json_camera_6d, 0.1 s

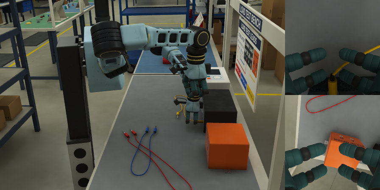R 186 10 1119, 4 92 40, -16 -39 91, 16, tips 19 -16 109, 19 16 109, -19 16 109, -19 -16 109. L 238 142 1540, -2 91 40, 15 -40 91, 15, tips 19 16 109, 19 -16 109, -19 -16 109, -19 18 109. Base. Camera 776, -4 -92 -40
{"right": {"position": [0.186, 0.010, 1.119], "rotation": [-0.986, 0.097, -0.137, -0.164, -0.388, 0.907], "gripper": 0.016, "thumb": [0.019, -0.016, 0.109], "index": [0.019, 0.016, 0.109], "middle": [-0.019, 0.016, 0.109], "ring": [-0.019, -0.016, 0.109]}, "left": {"position": [0.238, 0.142, 1.540], "rotation": [-0.989, -0.082, 0.126, 0.148, -0.397, 0.906], "gripper": 0.015, "thumb": [0.019, 0.016, 0.109], "index": [0.019, -0.016, 0.109], "middle": [-0.019, -0.016, 0.109], "ring": [-0.019, 0.018, 0.109]}, "base": [0.000, 0.000, 0.000]}

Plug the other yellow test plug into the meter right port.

{"right": {"position": [0.185, 0.010, 1.119], "rotation": [-0.986, 0.097, -0.137, -0.164, -0.388, 0.907], "gripper": 0.016, "thumb": [0.019, -0.017, 0.110], "index": [0.019, 0.016, 0.109], "middle": [-0.019, 0.016, 0.109], "ring": [-0.019, -0.016, 0.109]}, "left": {"position": [0.236, 0.132, 1.536], "rotation": [-0.989, -0.082, 0.126, 0.148, -0.397, 0.906], "gripper": 0.016, "thumb": [0.019, 0.015, 0.108], "index": [0.019, -0.015, 0.109], "middle": [-0.019, -0.017, 0.109], "ring": [-0.019, 0.016, 0.109]}, "base": [0.000, 0.000, 0.000]}
